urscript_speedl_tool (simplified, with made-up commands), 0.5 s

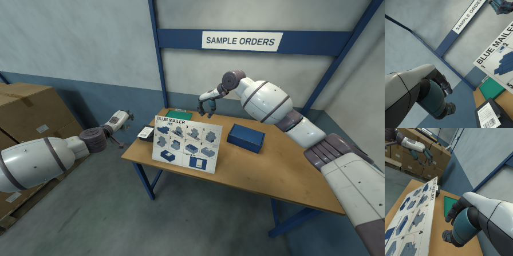R 81 427 638, -1 100 0, -80 -1 60, 24, tips 21 36 153, 30 80 154, 6 80 154. L -382 469 615, -10 70 71, -26 67 -69, 26, tips 22 -35 153, 30 -81 155, 6 -81 154. Base. Head 3 40. Camera 726, 0 64 77, 100 0 0

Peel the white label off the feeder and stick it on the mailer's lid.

right: speedl(in_tool([-0.120, -0.122, 0.042, 0.00, 0.01, 0.04]), a=5)
right: rq_move(204)
right: set_thumb([0.000, 0.000, 0.000])
right: set_index([0.000, 0.000, 0.000])
right: set_middle([0.000, 0.000, 0.000])
left: speedl(in_tool([0.044, 0.166, 0.087, 0.36, -0.05, -0.22]), a=5)
left: rq_move(199)
left: set_thumb([0.000, 0.000, 0.000])
left: set_index([0.000, 0.000, 0.000])
left: set_middle([0.000, 0.000, 0.000])
set_base([0.000, 0.000, 0.000])
set_head([0.00, 0.00])
